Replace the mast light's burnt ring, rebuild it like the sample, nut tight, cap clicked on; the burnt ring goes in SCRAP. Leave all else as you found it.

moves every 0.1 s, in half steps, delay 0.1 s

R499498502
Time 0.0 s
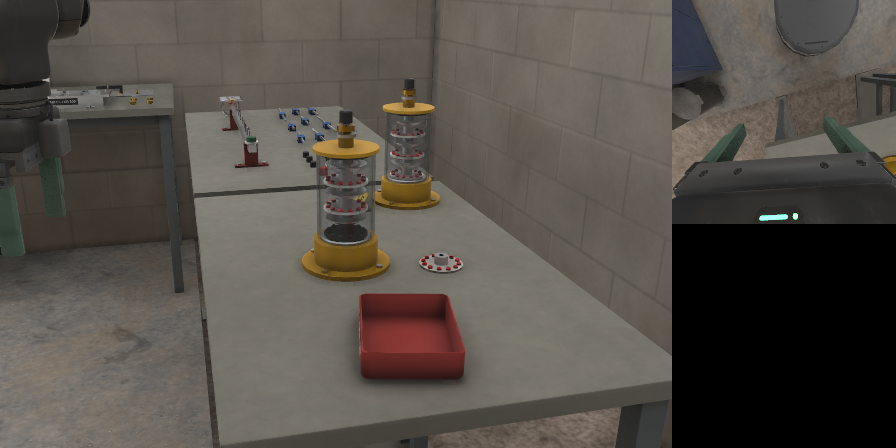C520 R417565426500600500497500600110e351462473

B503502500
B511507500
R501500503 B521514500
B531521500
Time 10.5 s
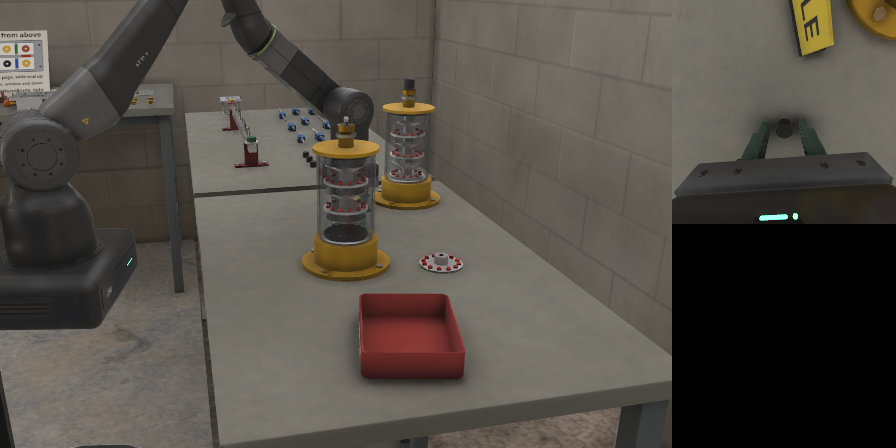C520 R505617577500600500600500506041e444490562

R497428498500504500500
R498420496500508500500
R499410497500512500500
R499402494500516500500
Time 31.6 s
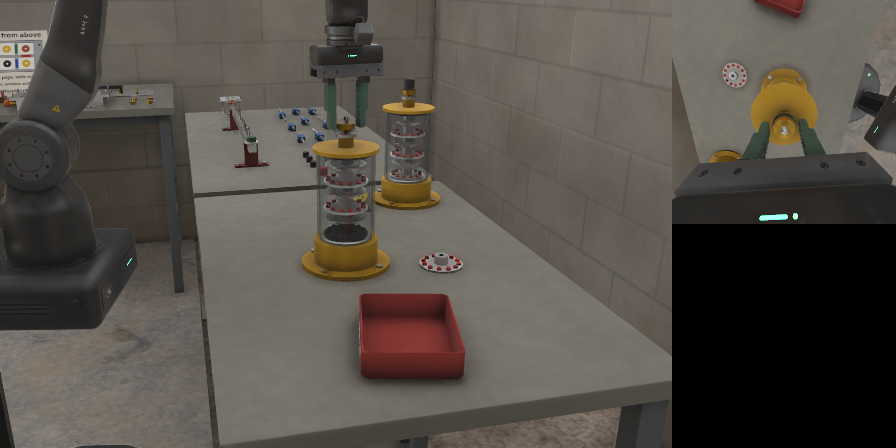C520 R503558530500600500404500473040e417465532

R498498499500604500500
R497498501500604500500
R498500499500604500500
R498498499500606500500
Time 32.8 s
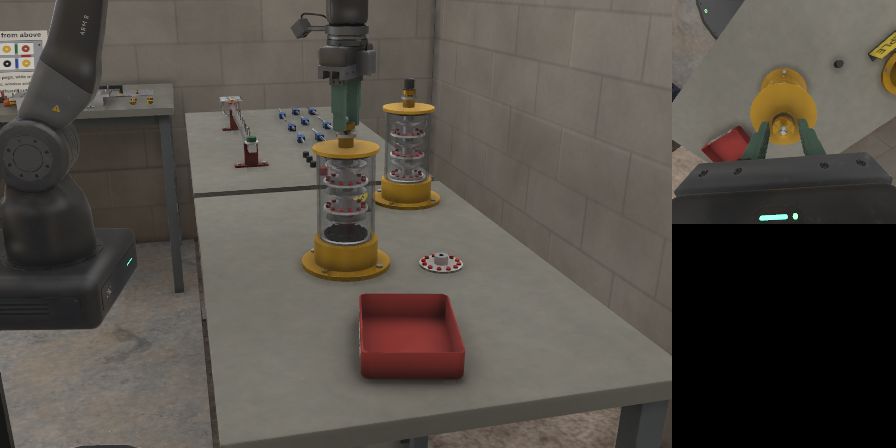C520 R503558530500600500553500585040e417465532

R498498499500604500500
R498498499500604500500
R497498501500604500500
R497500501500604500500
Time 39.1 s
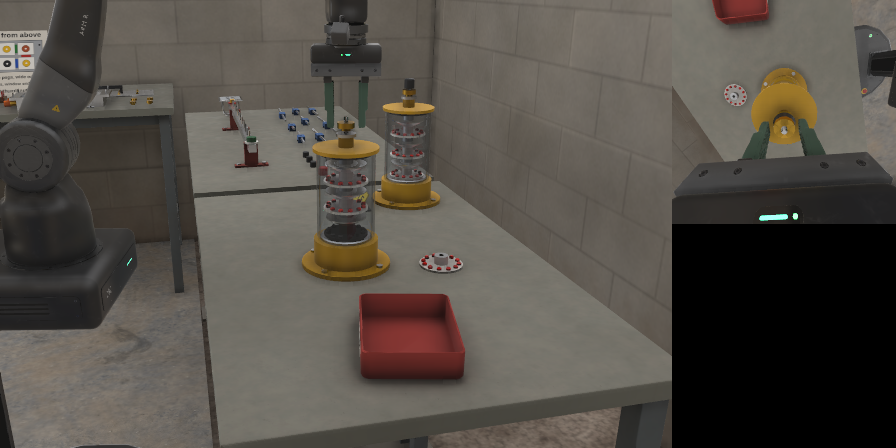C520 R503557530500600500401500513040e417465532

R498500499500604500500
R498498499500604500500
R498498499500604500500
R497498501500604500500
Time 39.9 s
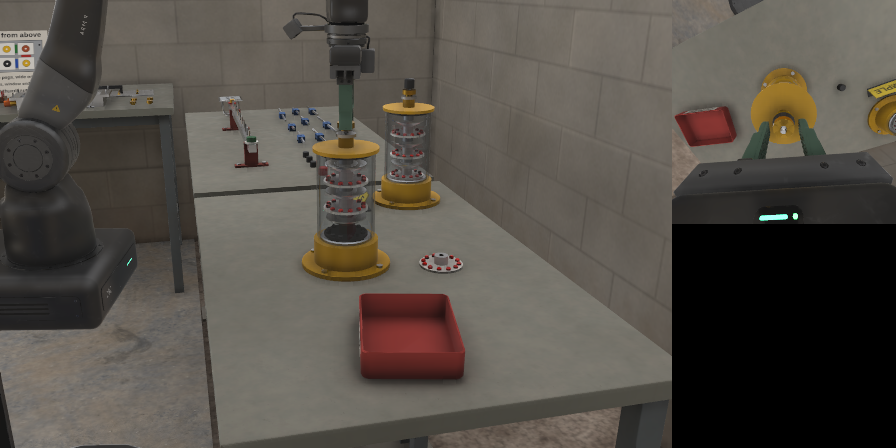C520 R503557530500600500516500599040e417465532

R496498499501604498500
R496498499500604500500
R498498499500606500500
R500498500500606500500
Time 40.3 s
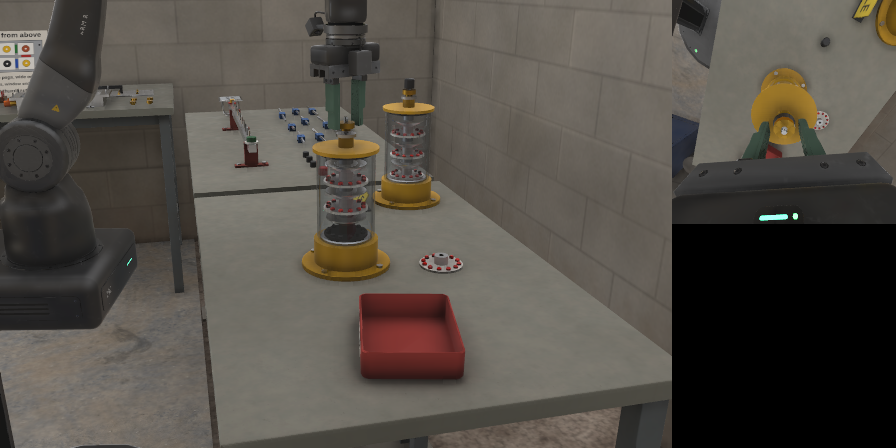C520 R503557530500600500582500558040e417465532

R498498499500604500500
R497500501500604500500
R497500501500604500500
R497498501500604500500
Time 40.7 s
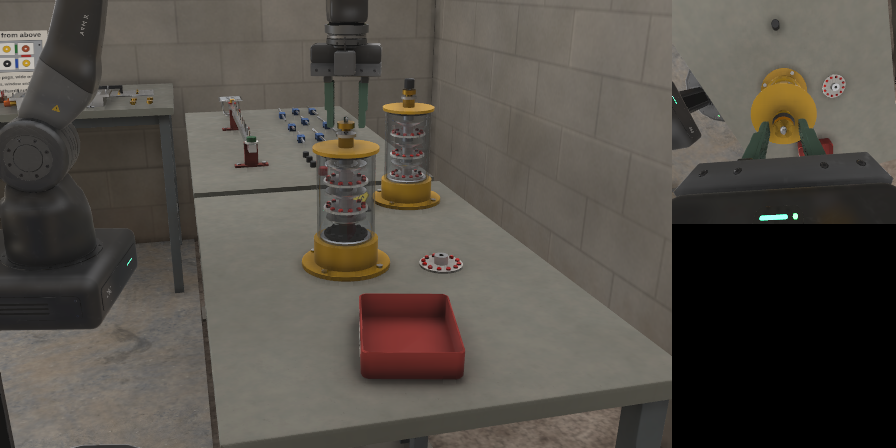C520 R503557530500600500600500491040e417465532

R498498499498604499500
R498498499498598499500
R497498501500562500500
hold
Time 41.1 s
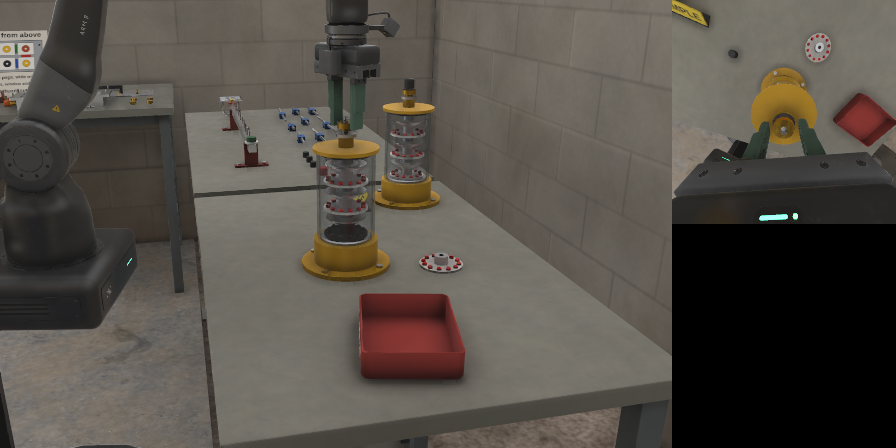C520 R503557530500600500557500418040e417465532

hold
R497500498501500498478
hold
hold
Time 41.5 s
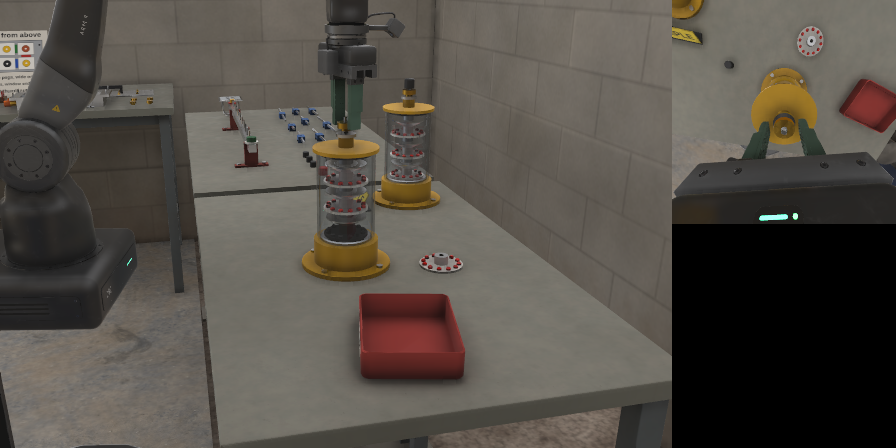C520 R503557530500600500549500413040e417465532

hold
hold
hold
hold
hold
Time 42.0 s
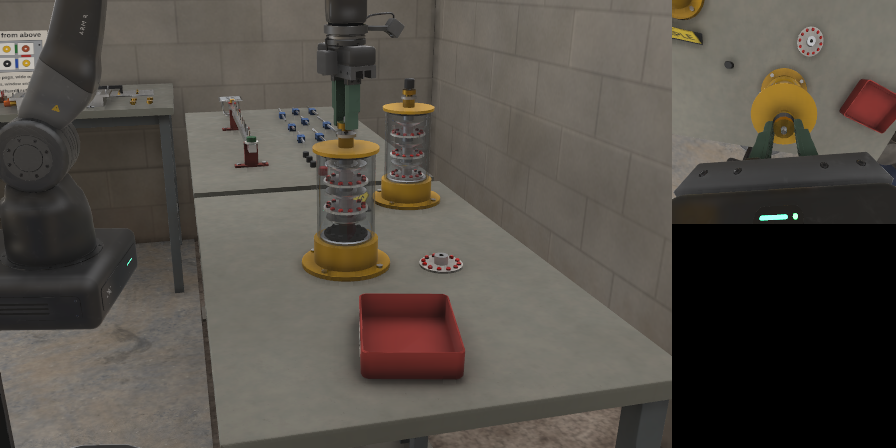C520 R503557530500600500549500413028e416465531

R498498499500454500500
R498498499500408500500
R498498499500392500500
R497498501500392500500
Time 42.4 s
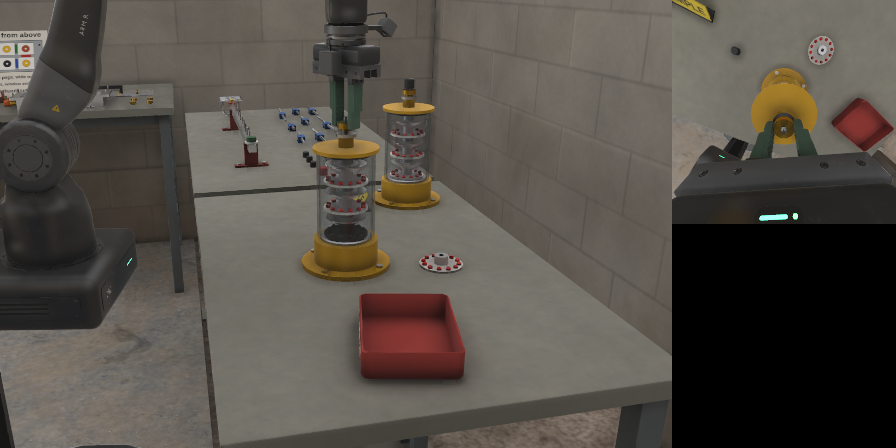C520 R503557530500600500568500427027e417465531

R497498501500392500500
R497498501500392500500
R497498501500392500500
R497498501500392500500
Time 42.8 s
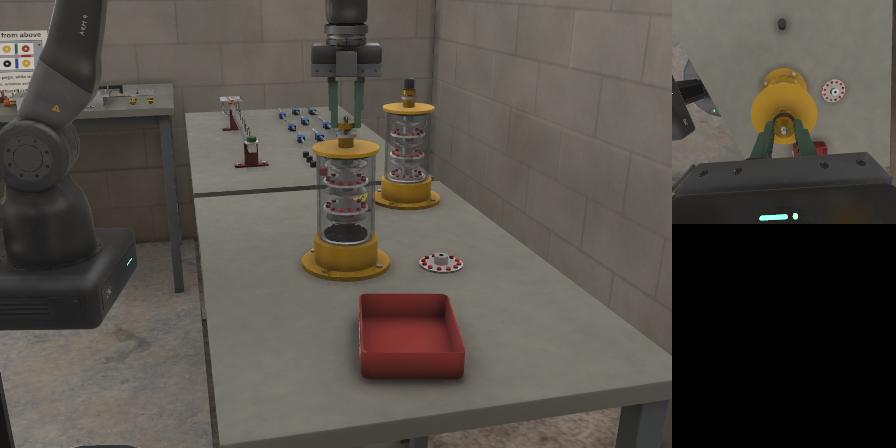C520 R503557530500600500599500511027e417465532

R497498501500392500500
R497498501500392500500
R497498501500392500500
R497498501500392500500
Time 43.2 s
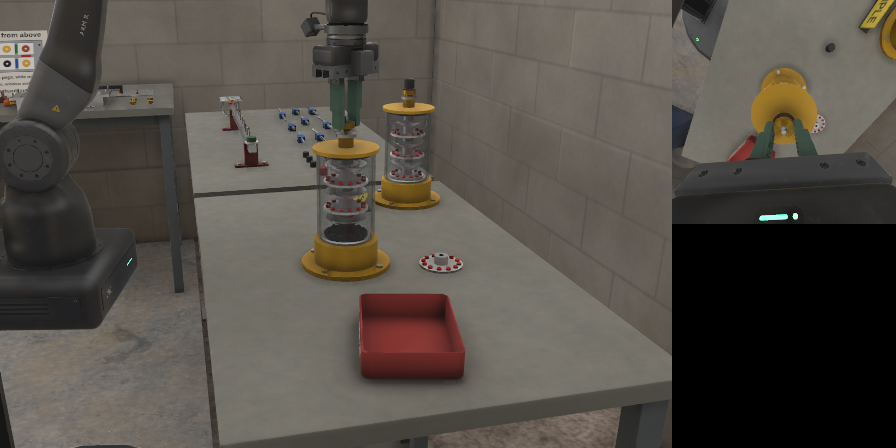C520 R503557530500600500560500580027e417465532

R497498501500392500500
R497498501500392500500
R497498501500392500500
R498498499500392500500
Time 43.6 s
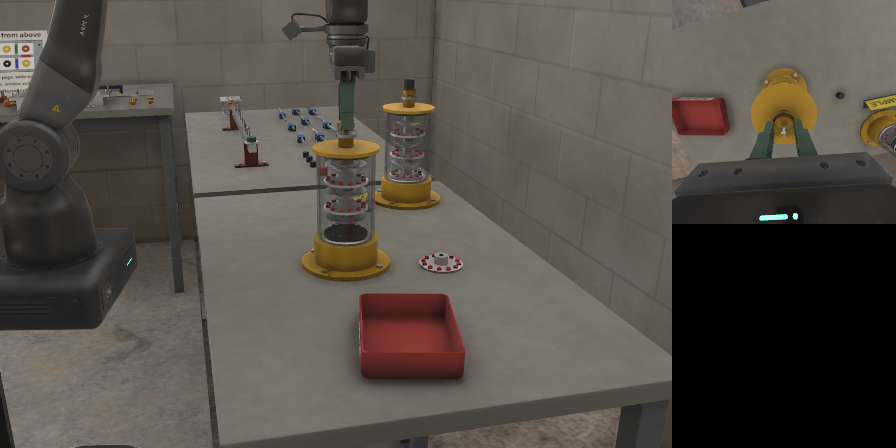C520 R503557530500600500481500598027e417465532

R498498499500392500500
R498498499500392500500
R497498501500392500500
R497498501500392500500
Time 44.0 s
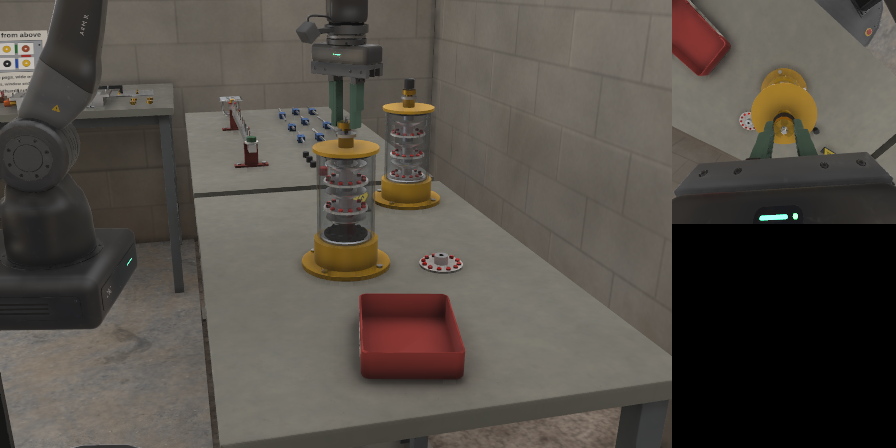C520 R503557530500600500415500553027e417465532

R498498499500392500500
R498496499500398500500
R497494501501436498500
R497492501
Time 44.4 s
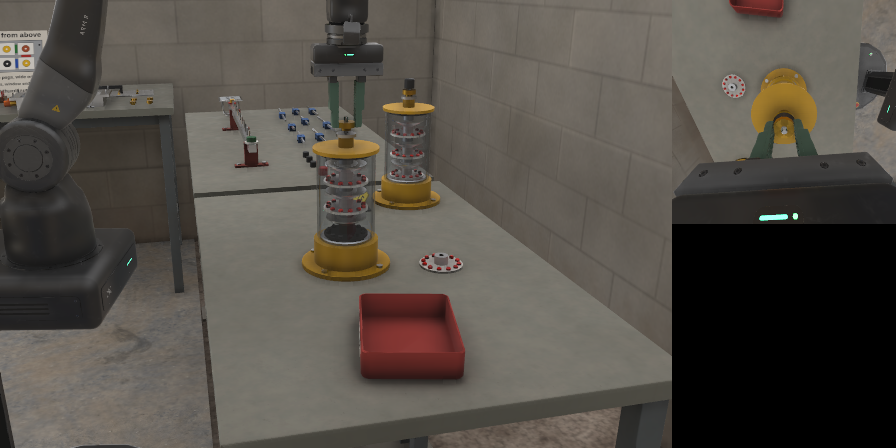C520 R503557530500600500401500484027e417465532

R498494499500498500500
hold
hold
hold
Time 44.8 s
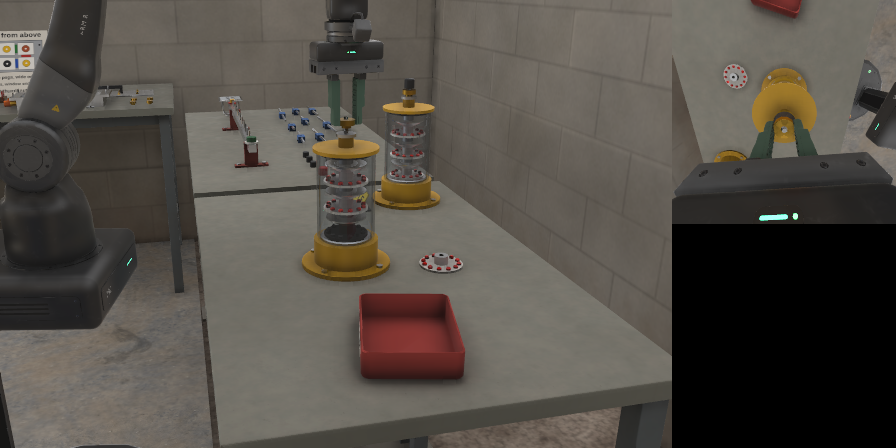C520 R503556530500600500406500466027e416465532

R497478501
R497456501
R499446502
R502450504
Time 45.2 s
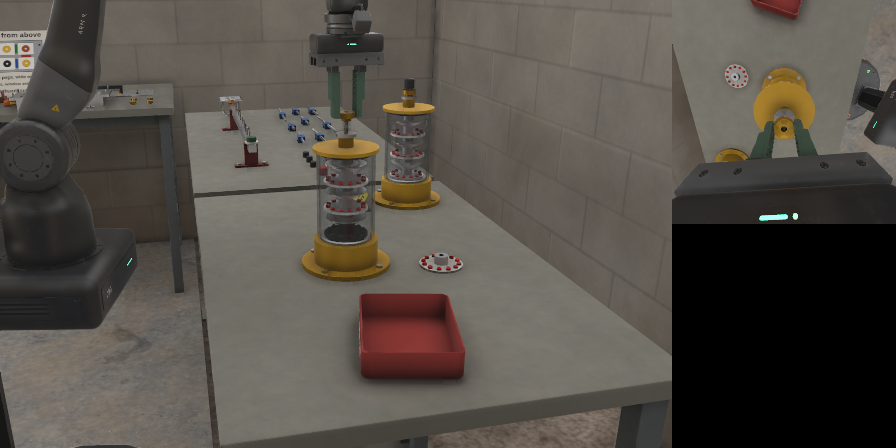C520 R503552530500600500406500467027e415464531

R515470517
R530498531
R545530548
R556550558
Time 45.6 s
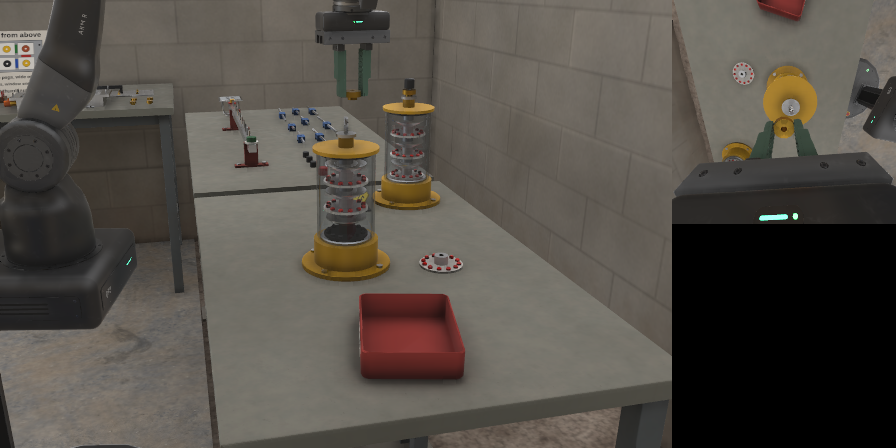C520 R507546534500600500406500467027e417465533

R558560561
R558564561
R558566561
R557568559
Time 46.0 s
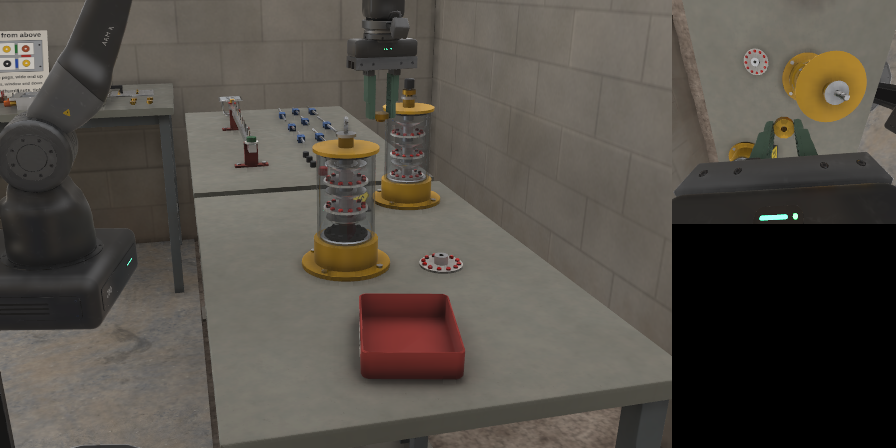C520 R520558547499600500406499467027e431473540

R556570558
R554572557
R551576554
R544580546
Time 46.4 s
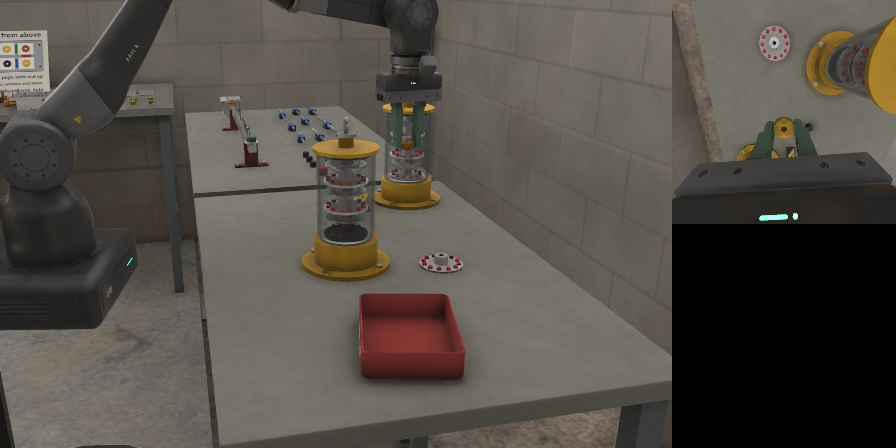C520 R531572558499600500406499467027e446486548

R533586533
R520590520
R507596507
R500598500
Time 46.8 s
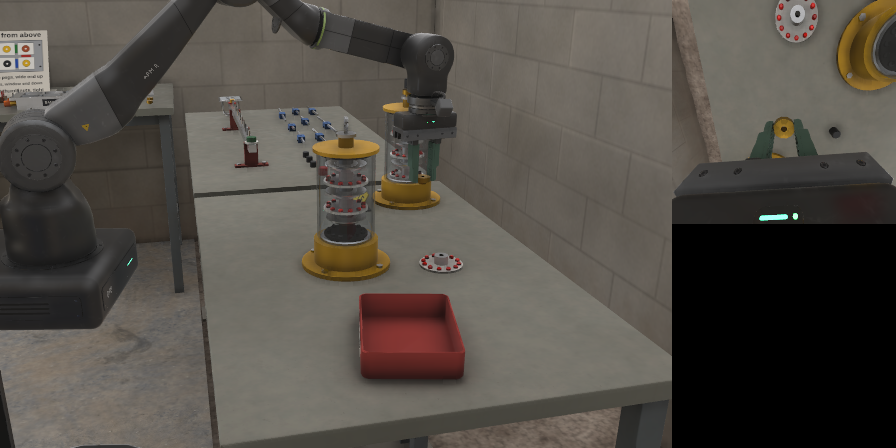C520 R541594568500600500406499467027e456499554

R498584499
R498562499
R498542499
R497530498500500500519
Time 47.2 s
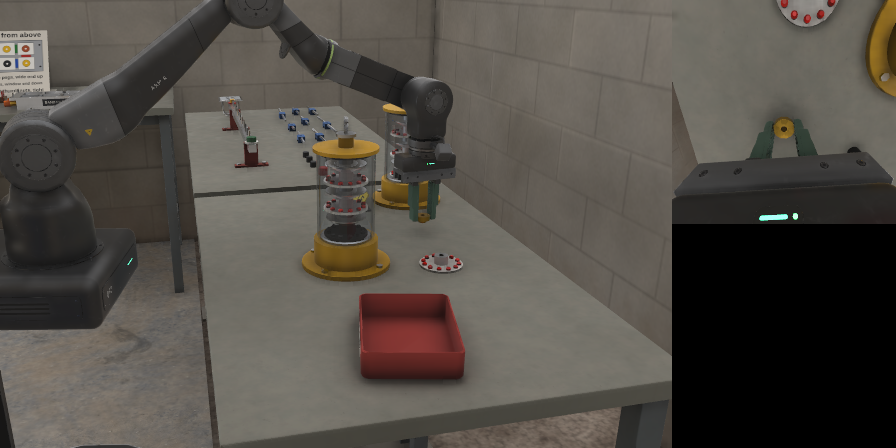C520 R541613569500600500406500467027e462507556

R498514496
hold
R498498499
hold
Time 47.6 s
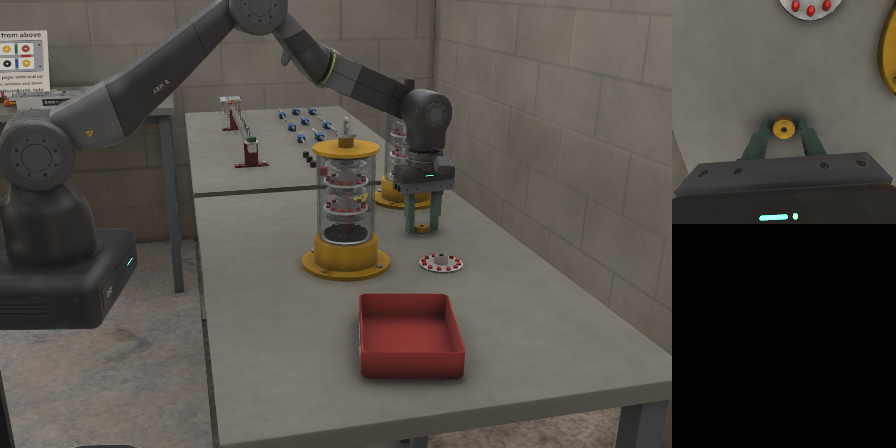C520 R541617568500600500406500467046e463509557

R498498499
hold
hold
R498474499
R498448499501500498506
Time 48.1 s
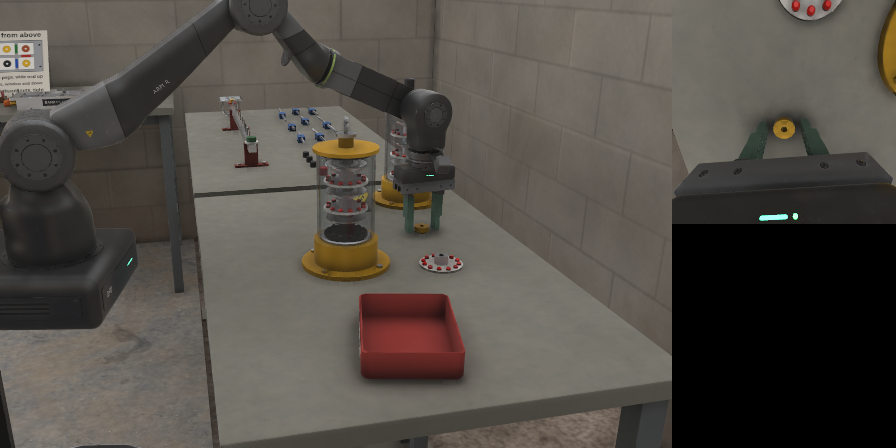C520 R541617568499600500406499467046e463509557

R495428497
R491420492500500500500
R487408487
R483400482
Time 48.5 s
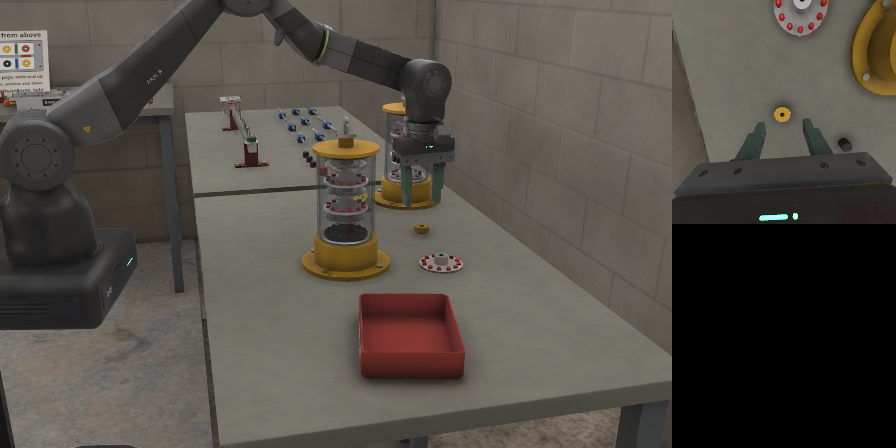C520 R540603568500600500406500467052e458502555

R478396479
R475396476
R474396474
R472396470
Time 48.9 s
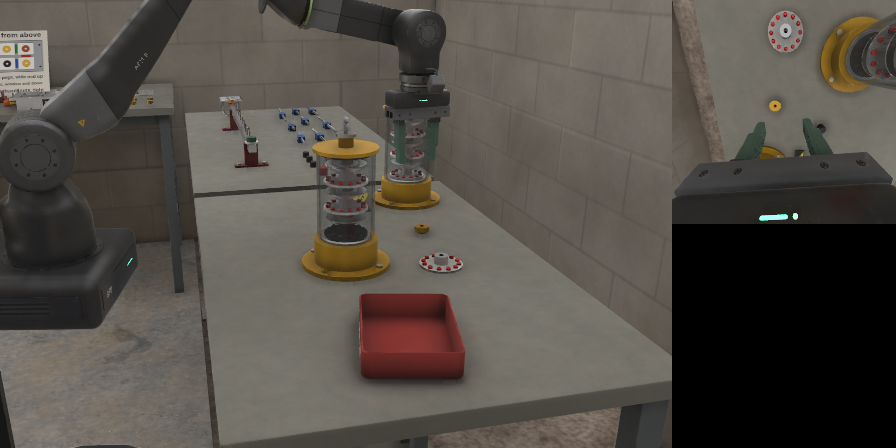C520 R535578563500600500406500467052e450490550

R465400465
R458404461
R454412453
R447420446
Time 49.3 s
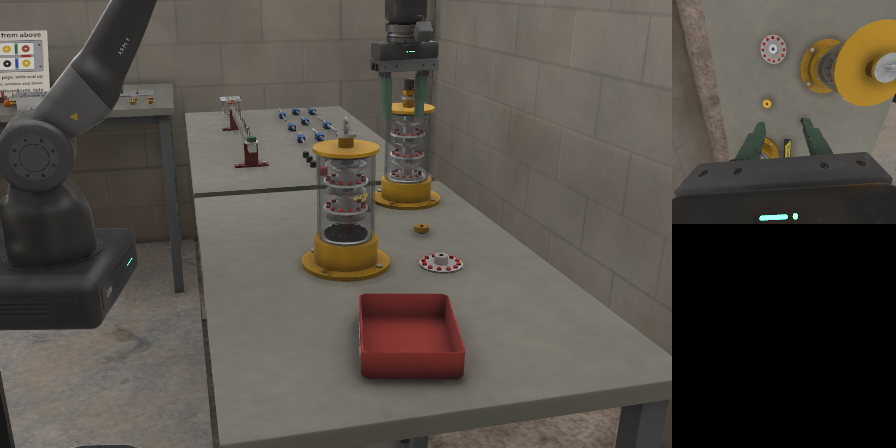C520 R528556555500600500406500467052e439479545

R438438438
R430458428
R426482426
R428502427
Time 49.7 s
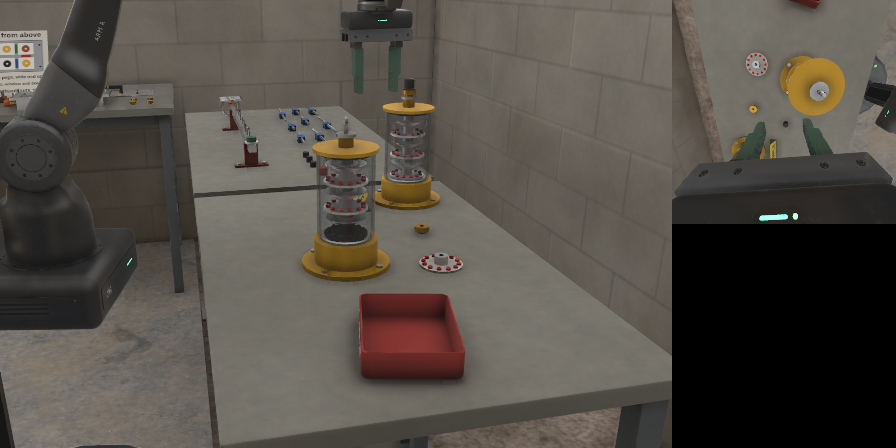C520 R514545541501600500406501467052e425469537

R442522443
R462536463
R481550481
R494558494
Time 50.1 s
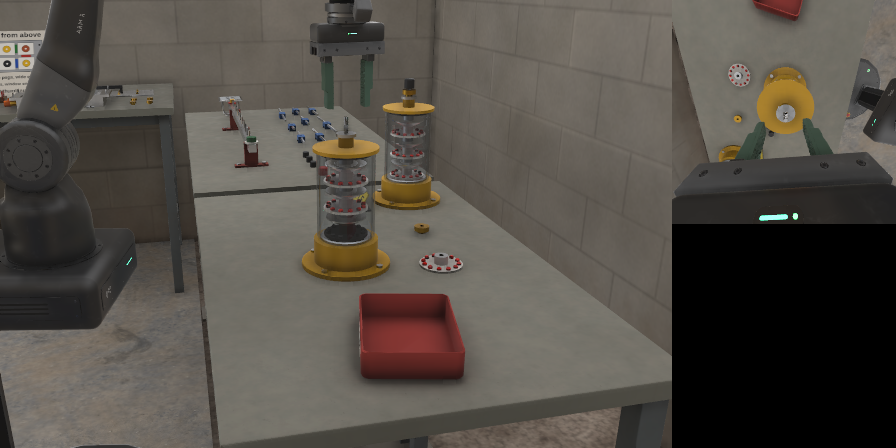C520 R503551530500600500406500467052e415464531

R498550499
R497534501
R497516501
hold
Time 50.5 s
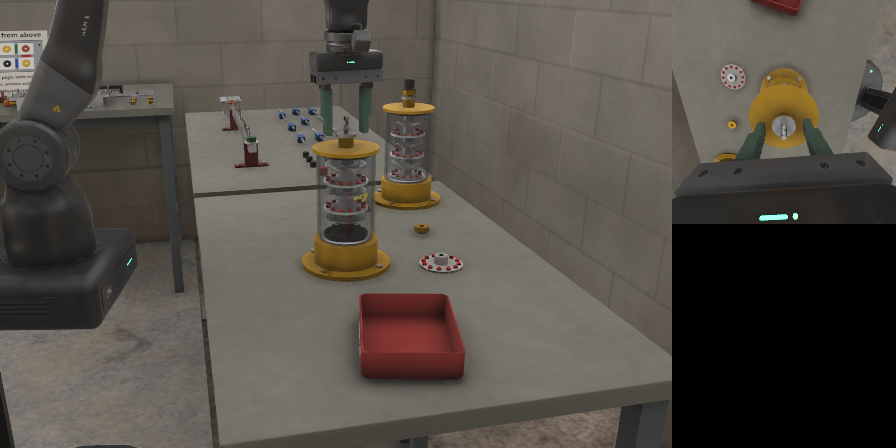C520 R503560530500600500406500467052e417465532

hold
R498500499500500500473
hold
hold
R497498501
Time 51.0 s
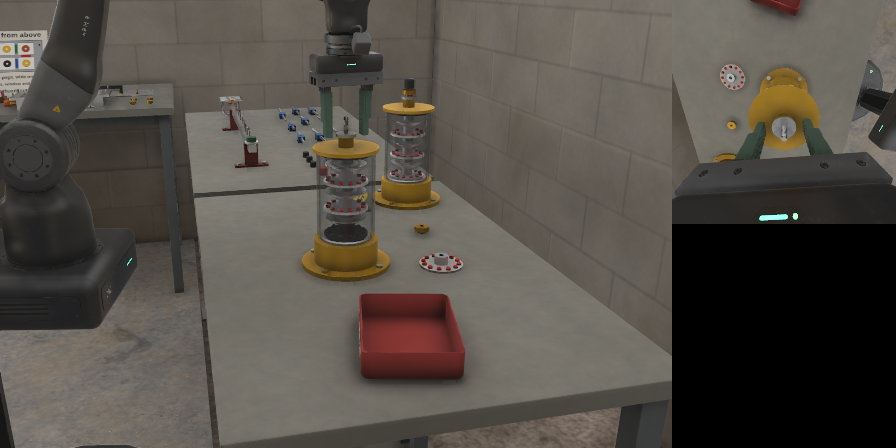C520 R503561530500600500406500467052e418466532

hold
hold
R498498499500500500492
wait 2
R497476501
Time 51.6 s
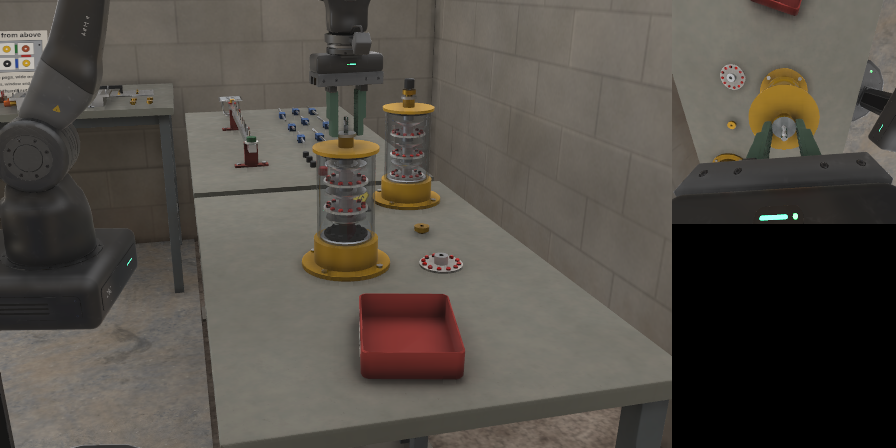C520 R503561530500600500406500467032e418466532

R497454501
R497440501
R500438500
R511448505
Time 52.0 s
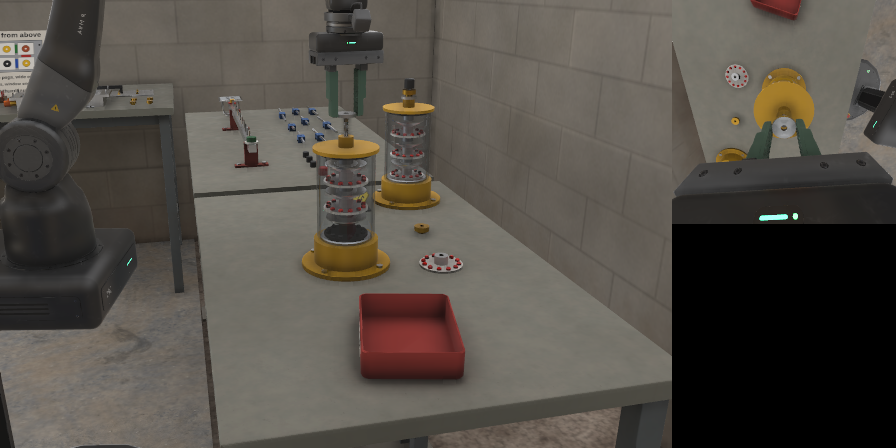C520 R503551530500600500406500467032e415464531

R527468513
R552498527
R571524537
R583542542
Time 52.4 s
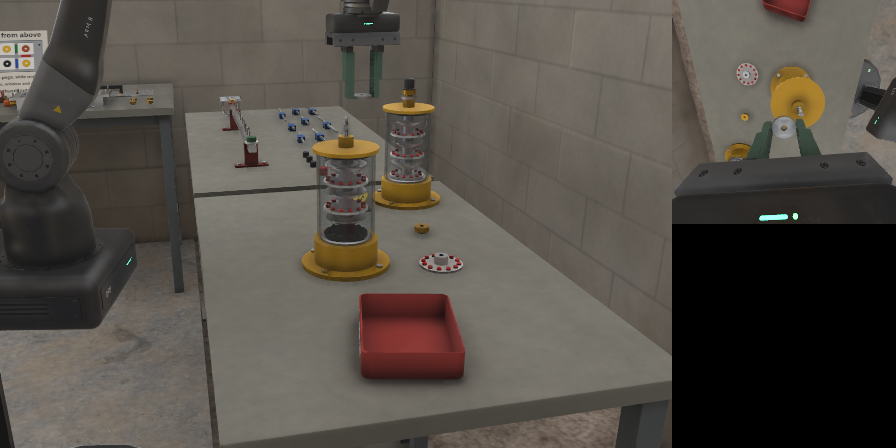C520 R512547534500600500406500467032e420466533

R584550540
R579558540
R574568536
R565578533
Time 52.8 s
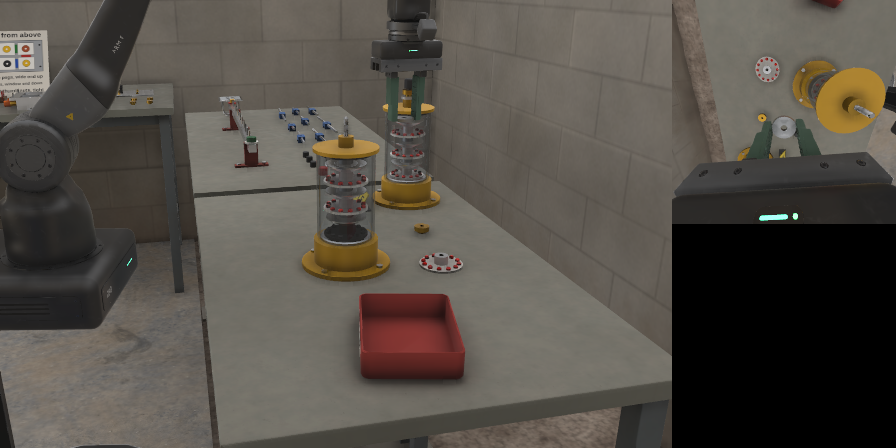C520 R530559543499600500406499467032e438477539

R555586526
R538596518
R524602511
R508606505
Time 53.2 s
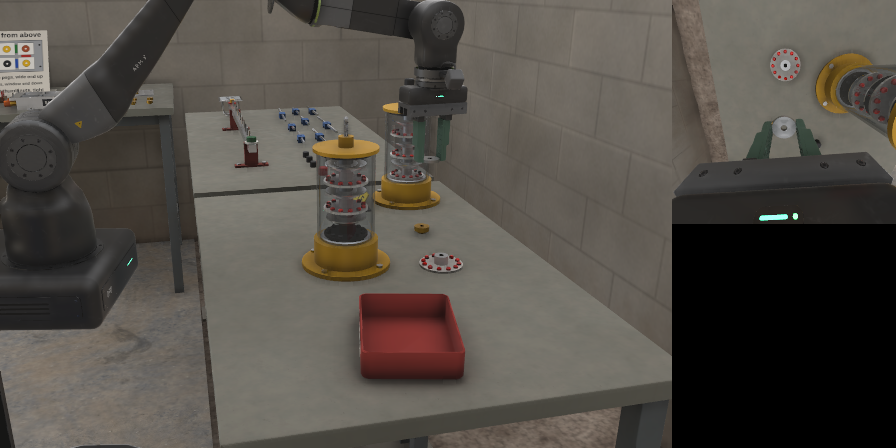C520 R541579548499600500406499467032e452490543

R500606500
R498606499
R498602499
R498586499
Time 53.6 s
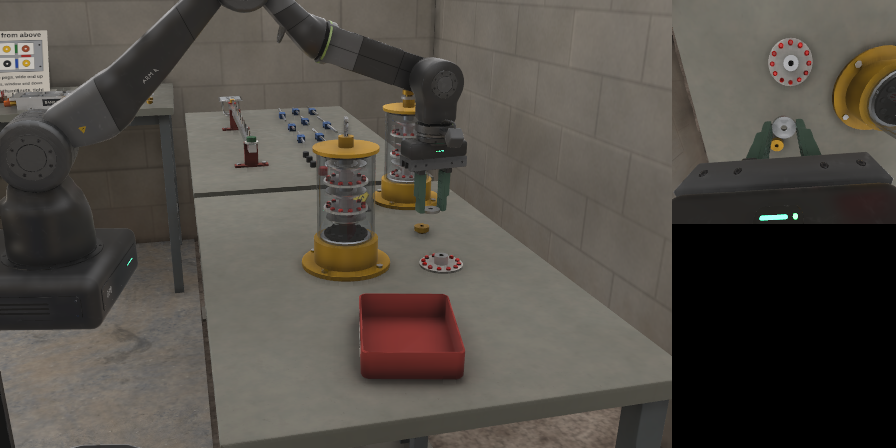C520 R542603549500600500406500467032e460499545

R497564498
R497544498
R498528499501500498520
R498514499
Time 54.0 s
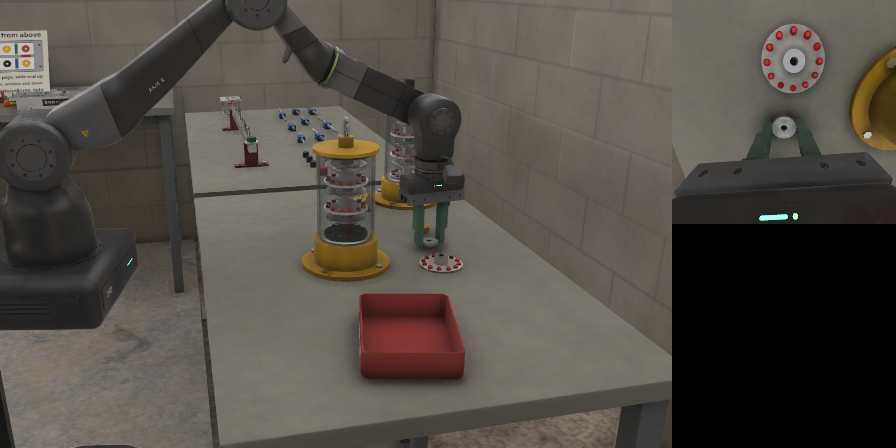C520 R542616549500600500406500467032e464506546

hold
hold
R497498501
hold
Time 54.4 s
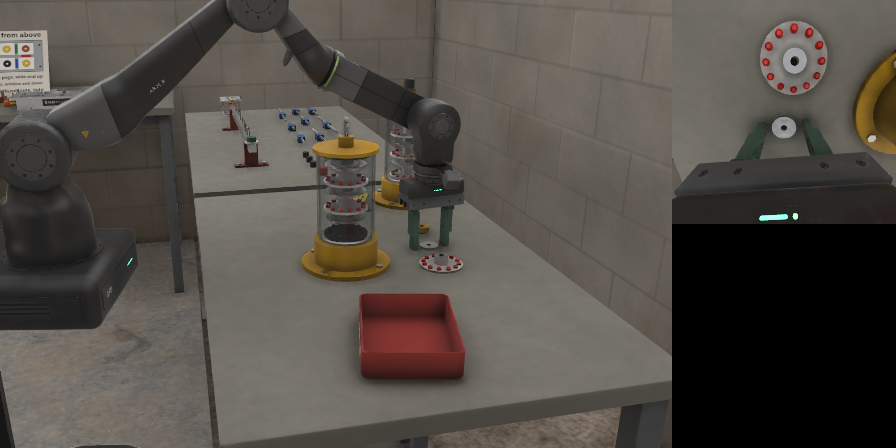C520 R542618548500600500406500467052e465507546

hold
hold
R498474499
R498448499500500500494
R495428497
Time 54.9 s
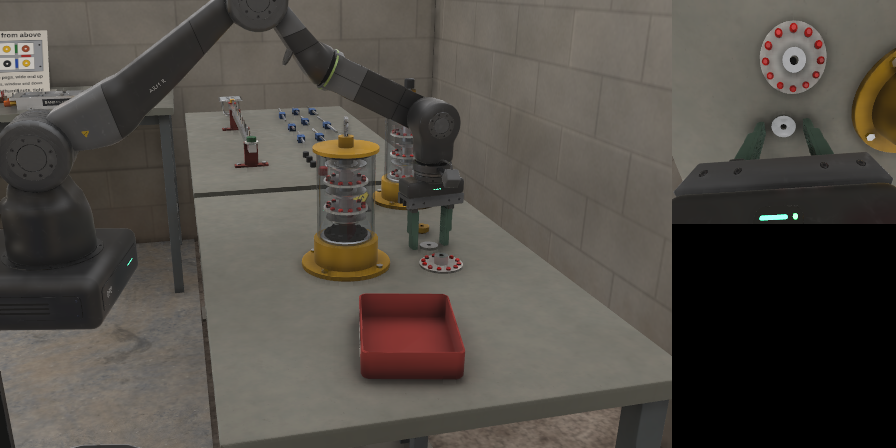C520 R542618549500600500406500467052e464506546

R492420495
R487408494
R483398494
R478392490
